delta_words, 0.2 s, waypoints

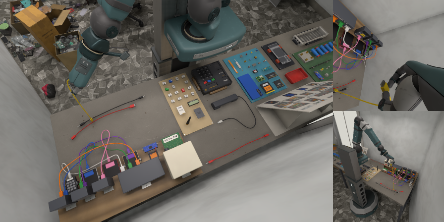R -277 510 304, -49 85 20, -37 0 -93, 4, tips 19 33 107, 18 59 109, 7 45 63. Base. Camera 1690, 3 93 38, 100 -3 0

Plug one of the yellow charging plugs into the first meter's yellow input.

R right 6 up 18 near 27 ccw 3 close 4t502522487i505478483m500500500 B500500500
